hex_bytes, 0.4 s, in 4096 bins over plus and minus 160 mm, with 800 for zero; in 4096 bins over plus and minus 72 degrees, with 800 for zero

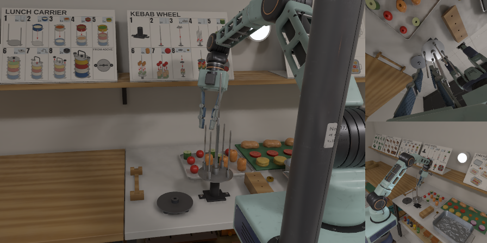R 90 340 979, -13 93 -35, 93 0 -36, 24. Base. Camera 603, 0 32 95, 100 -1 0

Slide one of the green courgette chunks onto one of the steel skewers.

9C583E70D91B77BA54D37800800800
